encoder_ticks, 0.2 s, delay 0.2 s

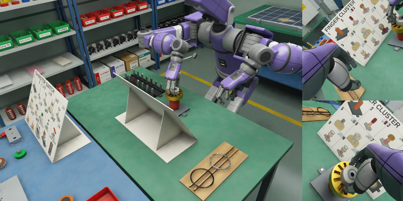R joints 120 31 -83 126 56 -86 75, 461 6 131, 1 0 -100, 94 34 0, 45, tips 15 15 124, 24 76 125, 6 76 125, -10 42 56. L joints 149 89 -97 124 94 -69 12, 440 305 204, 1 0 -100, -90 43 -1, 33, tips 15 -22 124, 24 -71 125, 6 -71 125, -10 -40 66. Torso joints 339. Base. Camera 1175 740 794, -49 -65 -58, -76 64 -7
3415,2403,1106,3486,2683,1064,2897,45,15,15,124,24,76,125,6,76,125,-10,42,56,3749,3065,939,3462,3119,1260,2180,33,15,-22,124,24,-71,125,6,-71,125,-10,-40,66,339,0,0,2048

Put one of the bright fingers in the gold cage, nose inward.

3415,2403,1106,3486,2684,1064,2897,59,15,9,124,24,83,125,6,84,125,-10,41,61,3749,3065,939,3462,3119,1260,2180,34,15,-22,124,24,-71,125,6,-71,125,-10,-40,66,339,0,0,2048
